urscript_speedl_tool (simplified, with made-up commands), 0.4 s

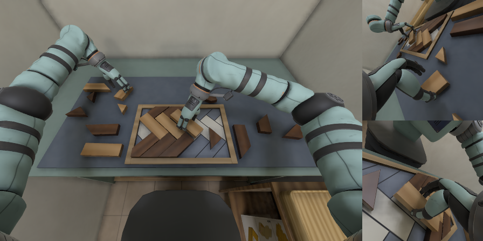R 28 391 232, -1 100 1, -70 0 -71, 39, tips 13 13 104, 20 64 105, 5 64 105. L -281 390 421, 0 100 0, -93 0 37, 57, tips 13 -4 104, 20 -74 105, 6 -74 105. Base. Head 0 45. Camera 449, 0 85 53, 100 0 0

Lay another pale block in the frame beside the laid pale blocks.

right: speedl(in_tool([0.002, -0.006, 0.006, 0.02, -0.02, 0.00]), a=5)
right: rq_move(178)
right: set_thumb([0.000, 0.000, 0.000])
right: set_index([0.000, 0.000, 0.000])
right: set_middle([0.000, 0.000, 0.000])
left: speedl(in_tool([0.000, 0.001, 0.037, 0.00, 0.00, 0.00]), a=5)
left: rq_move(93)
left: set_thumb([-0.001, -0.011, 0.000])
left: set_index([0.000, 0.010, 0.000])
left: set_middle([0.000, 0.010, 0.000])
set_base([0.000, 0.000, 0.000])
set_head([0.00, 0.00])
